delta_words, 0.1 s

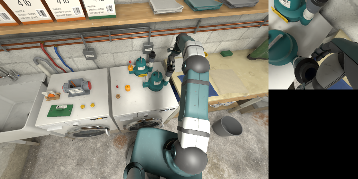R 308 649 630, 8 83 -55, -9 56 83, 78, tips 15 0 124, 22 93 125, 4 93 126. Base. Head 15 58. Camera 879, 0 85 53, 100 0 0

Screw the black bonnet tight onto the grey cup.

R left 3 up 2 near 2 tipnear 3 ccw 27 close 1t500500500i500500500m500500500 B500500500 E499500
